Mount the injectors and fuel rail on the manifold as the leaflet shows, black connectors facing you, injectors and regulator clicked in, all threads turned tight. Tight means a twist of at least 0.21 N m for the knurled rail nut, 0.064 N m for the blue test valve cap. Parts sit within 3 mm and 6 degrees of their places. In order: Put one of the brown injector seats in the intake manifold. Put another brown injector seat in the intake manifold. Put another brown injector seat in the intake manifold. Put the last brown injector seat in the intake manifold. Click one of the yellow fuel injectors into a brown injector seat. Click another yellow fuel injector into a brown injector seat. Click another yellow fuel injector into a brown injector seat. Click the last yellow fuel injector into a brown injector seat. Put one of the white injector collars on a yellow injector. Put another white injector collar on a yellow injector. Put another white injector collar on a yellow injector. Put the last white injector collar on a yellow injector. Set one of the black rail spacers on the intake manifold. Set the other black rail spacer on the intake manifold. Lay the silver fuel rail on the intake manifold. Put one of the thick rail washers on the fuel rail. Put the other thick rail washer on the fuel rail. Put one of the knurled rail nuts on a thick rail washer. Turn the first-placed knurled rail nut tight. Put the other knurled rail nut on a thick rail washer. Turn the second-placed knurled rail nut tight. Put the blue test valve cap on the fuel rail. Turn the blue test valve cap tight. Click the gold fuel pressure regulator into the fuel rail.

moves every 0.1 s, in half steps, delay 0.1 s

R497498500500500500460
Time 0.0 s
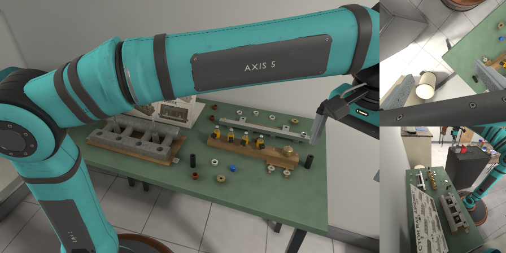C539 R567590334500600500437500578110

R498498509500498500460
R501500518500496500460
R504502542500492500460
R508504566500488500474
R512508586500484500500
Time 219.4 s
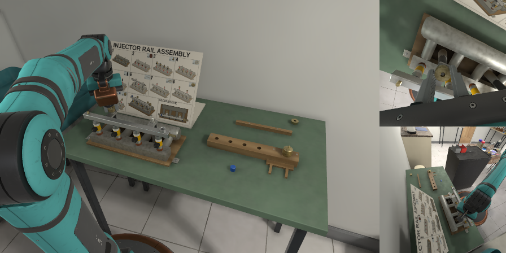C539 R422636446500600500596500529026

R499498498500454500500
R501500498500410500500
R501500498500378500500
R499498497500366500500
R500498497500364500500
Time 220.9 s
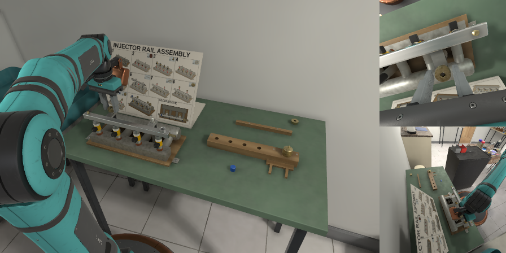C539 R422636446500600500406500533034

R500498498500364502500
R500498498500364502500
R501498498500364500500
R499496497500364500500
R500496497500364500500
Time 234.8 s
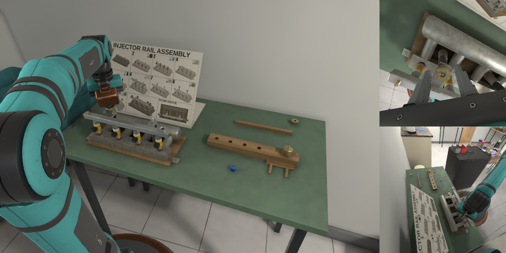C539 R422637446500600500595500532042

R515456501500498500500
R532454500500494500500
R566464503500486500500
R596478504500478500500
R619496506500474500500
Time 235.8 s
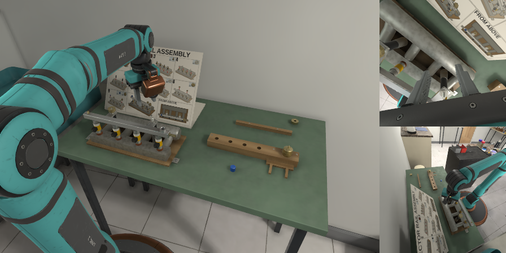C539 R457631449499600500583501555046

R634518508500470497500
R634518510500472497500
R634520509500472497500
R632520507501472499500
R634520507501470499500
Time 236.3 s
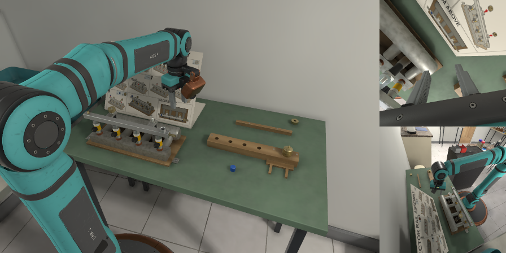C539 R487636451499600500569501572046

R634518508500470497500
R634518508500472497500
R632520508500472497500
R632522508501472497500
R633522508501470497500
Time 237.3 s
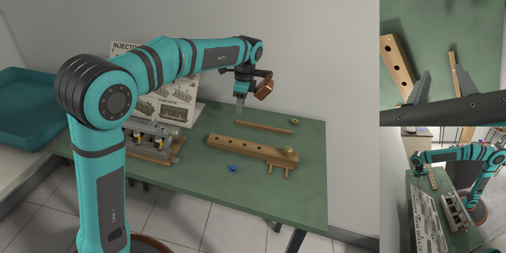C539 R545645456500600500532500595046

R633522509502470499500
R633524509501472498500
R630522507502472498500
R631522509500472498500
R630522508500472498500
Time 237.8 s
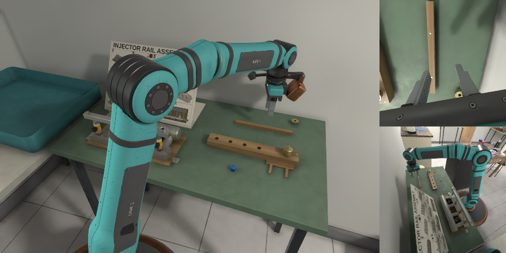C539 R574650458500600500510500599046

R627524508500472498500
R616524508500474498500
R586526505500482500500
R552526505500490500500
R522522502
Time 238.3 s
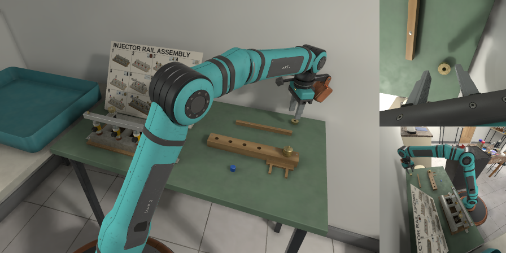C539 R599656460499600500492500600046

R506514501500498498500
hold
R498502498
R498500500
hold
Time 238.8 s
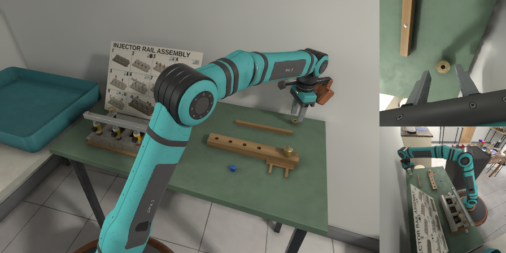C539 R601659460500600500490500600046

R498498500
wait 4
R498496500
hold
hold
R498508500
R498520500
R498530500
R498530500
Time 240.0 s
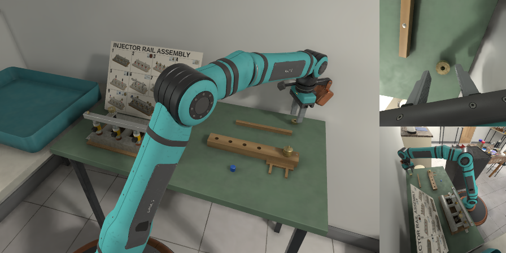C539 R600661460500600500490500600046

R496522500
R498514500
R498506500
hold
R498500498
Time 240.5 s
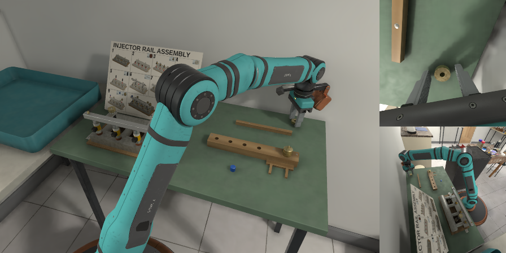C539 R600666460500600500490500600046

R498498498502500500460
R498498498502500500460
R500496500500500500460
R498498500500500500473
hold
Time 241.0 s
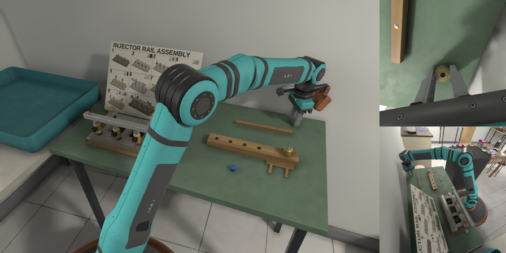C539 R600666460500600500490500600027

hold
hold
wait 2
R500484500
R498470500
R492452497500498500500
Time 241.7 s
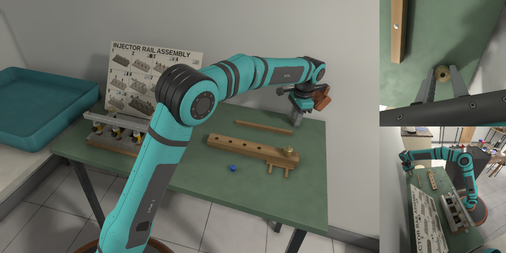C539 R600666460500600500490500600027

R480442494500494500500
R451446489500484500500
R417454483500474500500
R390464477500466500500
R377466472500462500500
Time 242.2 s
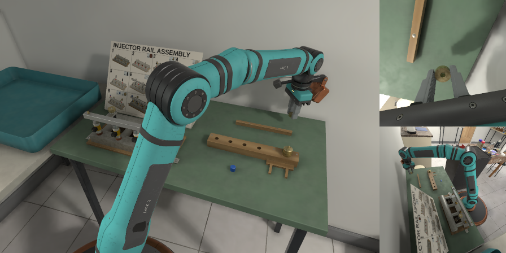C539 R593656459500600500482500598027

R371468471500462500500
R369470471500460500500
R367468472500460500500
R369470471499460502500
R369468470499460502500
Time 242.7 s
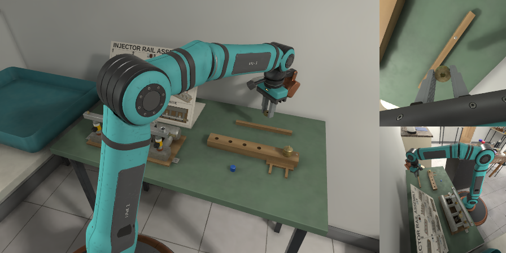C539 R565650453501600500454500589027

R370470471501460503500
R369468471502460501500
R370468472502460501500
R369468473500460500500
R370468472499460501500
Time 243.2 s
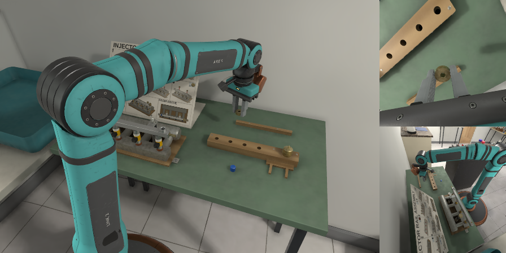C539 R537643447500600500429500571027

R369470472498460501500
R368470471500460503500
R369468471501460502500
R369468471501460502500
R370468470501460502500
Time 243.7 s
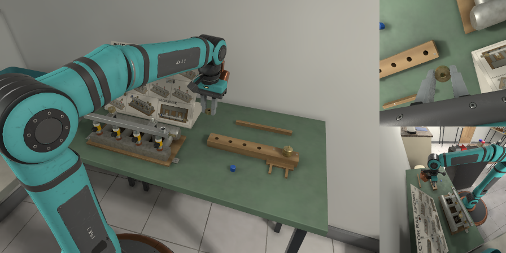C539 R508637441501600500411501546027

R370468472501460502500
R370468471501460502500
R369468472501460502500
R372468472500462502500
R382472475500464502500
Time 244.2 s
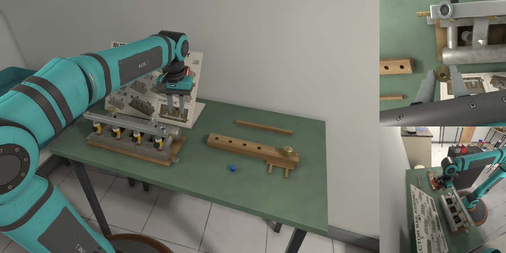C539 R480631435501600500401501517027

R409486480498472502500
R441502487500482502500
R472510494
R488510498
R496506498
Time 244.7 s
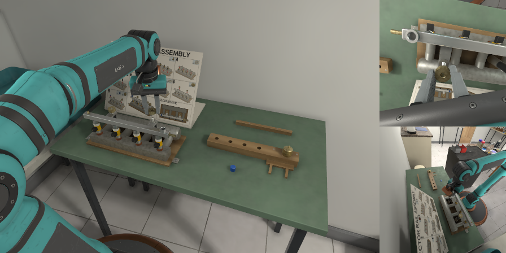C539 R462629431500600500400500497027

R498502500500500500500
hold
hold
R500498498
hold
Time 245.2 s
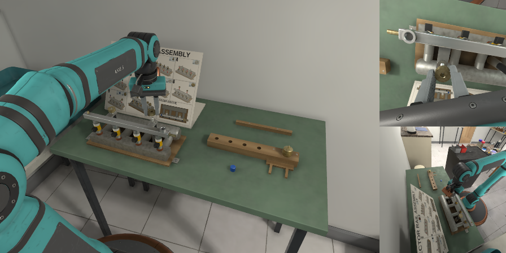C539 R461630431500600500400500497027

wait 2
R498504498
R498512498
R500514498
R500514498
R500514498
R498514498
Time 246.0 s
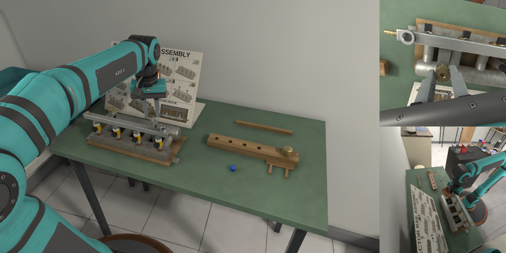C539 R461633431500600500400500497027

R498510498
R498506498
R500504498
hold
hold
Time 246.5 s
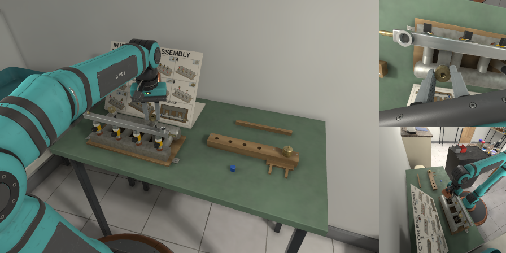C539 R461635431500600500400500497027

R498500498500544500500
R498500498500590500500
R498500498500624500500
R498500498500632500500
R499500498500634500500
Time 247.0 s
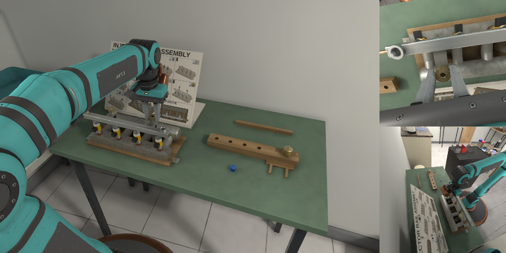C539 R461635431500600500407500538027

R499500498499634498500
R499500499499636499500
R499500497498636499500
R499500497500634500500
R500500498500634500500
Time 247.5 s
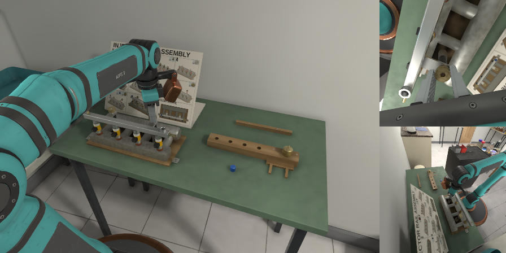C539 R461636431500600500484500599027

R500500498498634500500
R499500496498634500500
R498500496498634501500
R499500496500634500500
R498500496497634500500
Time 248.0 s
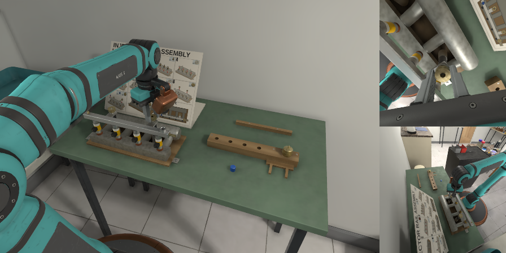C539 R461636431500600501576500565027

R499500497497626501500
R499500496498588499500
R498500496500544500500
hold
hold
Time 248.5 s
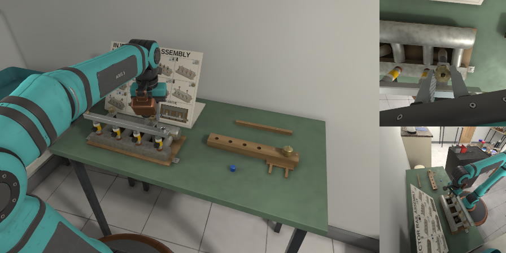C539 R462636431500600500600500492027

hold
R498500496498500500510
R498498496498500500508
hold
hold
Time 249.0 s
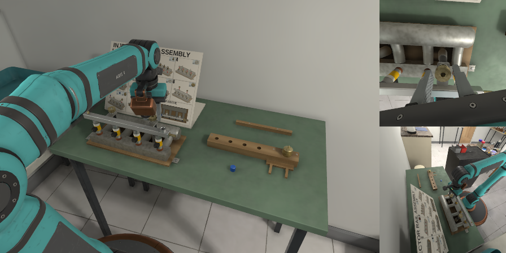C539 R461636431500600500600500491037

R500498500500492500500
R500498500502454500500
R500498500502410502500
R498498498500378500500
R498498498500366500500
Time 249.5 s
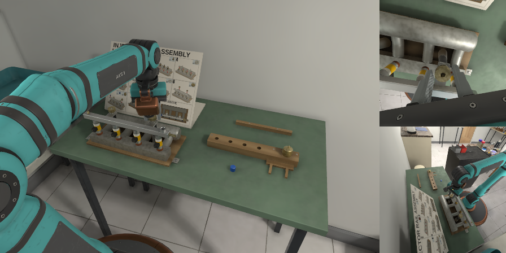C539 R461636431500600500599500515035

R499498497500364500500
R499498497500364500500
R499498499500364500500
R499498498500364500500
R499498498501364502500
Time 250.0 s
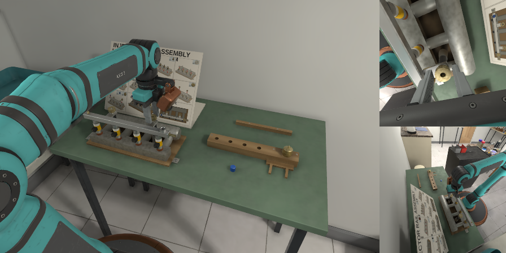C539 R461636431500600499539500592035

R500498498502364502500
R498498498502364500500
R498498500502364500500
R498498499500364500500
R500498500500364500500
